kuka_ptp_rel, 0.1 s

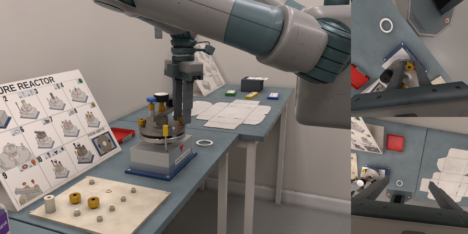R joints 122 25 -95 87 -62 100 -116, 591 -109 368, 0 0 -100, 0 -100 0, 128. L joints 114 33 -108 133 -80 75 153, 436 128 140, 2 2 -100, -85 53 -1, 34. Torso joints 631. Base. Camera 42 1028 414, 40 -88 -27, -91 -41 -2

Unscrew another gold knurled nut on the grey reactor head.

R: PTP_REL {A1 -0.02, A2 -0.02, A3 -0.01, A4 -0.05, A5 -0.01, A6 0.01, A7 -0.03}
L: PTP_REL {A1 -0.68, A2 0.20, A3 0.82, A4 0.01, A5 -0.31, A6 0.72, A7 -11.78}
L: GRIP(35.6)
